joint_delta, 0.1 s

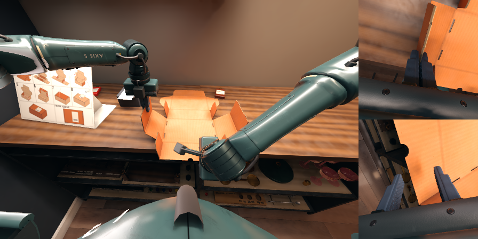R joints 114 18 -124 138 -125 72 38, 354 -65 938, 53 4 -84, 84 0 54, 50. L joints 112 31 -111 87 -72 83 51, 512 160 1023, 0 2 -100, 0 -100 -2, 2. Torso joints 394. Base. Head 3 42. Camera 113 4 1329, 74 4 -67, 5 -100 0

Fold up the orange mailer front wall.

R495498496498490502504500 L500500500500500500501498 B500500500 E500499
